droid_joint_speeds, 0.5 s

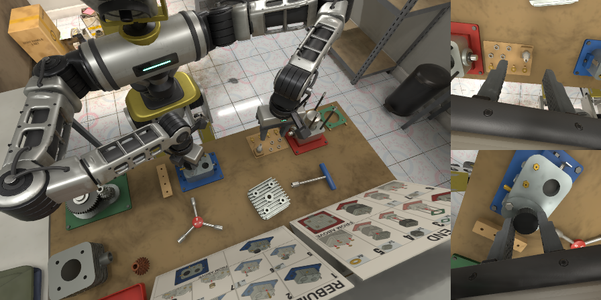R joints 96 20 -103 124 -92 78 157, 288 -29 99, 0 0 -100, 80 60 0, 32. L joints 116 59 -109 122 103 -87 -135, 363 226 192, 0 0 -100, -27 -96 0, 50. Torso joints 392. Base. Camera 590 -49 736, -40 21 -89, 47 88 -1

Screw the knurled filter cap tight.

[0.00, 0.00, 0.00, 0.00, -0.01, 0.00, 0.10, 0.57, 0.00, 0.00, 0.00, 0.00, 0.00, 0.00, 0.00, 0.54, 0.000, 0.000, 0.000, 0.000]
